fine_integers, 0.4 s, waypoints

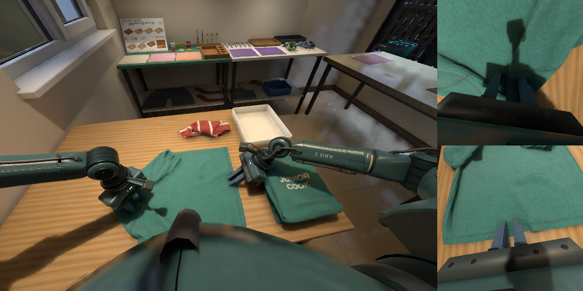R 398 -114 818, 0 68 -74, 100 0 0, 13. L 370 208 820, 0 0 -100, -83 55 0, 37. Base. Head -10 46. Camera 108 -14 1315, 68 -12 -72, -17 -99 0
39762,-11361,81753,-17916,-17862,-7007,1350,37027,20845,81993,14885,-27655,16,3689,0,0,0,-1734,8045

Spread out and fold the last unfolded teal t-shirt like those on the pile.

39683,-11494,81191,-17990,-17905,-6873,1351,37115,20825,81640,14878,-27664,22,3397,-8,2,1,-1736,8048
